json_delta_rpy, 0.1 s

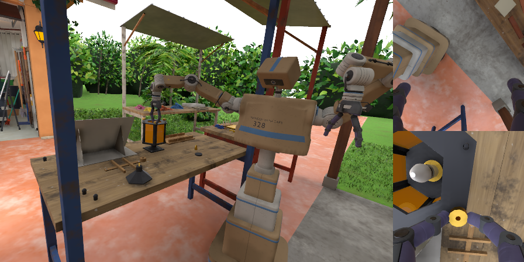R 220 -743 241, 1 -1 -100, 20 98 0, 20, tips 0 -19 145, 0 17 146. L 315 283 360, 0 0 -100, 82 57 0, 126, tips 0 75 146, 0 -74 147. Base. Camera 1226 104 515, -86 -44 -24, -47 88 9

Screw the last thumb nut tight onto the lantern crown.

{"right": {"position": {"x": -0.3, "y": -0.4, "z": 0.4}, "rotation": {"roll": 0.1, "pitch": -0.2, "yaw": -12.0}, "grip": 0.03, "thumb": {"thumb_x": 0.0, "thumb_y": 0.8, "thumb_z": -1.0}}}
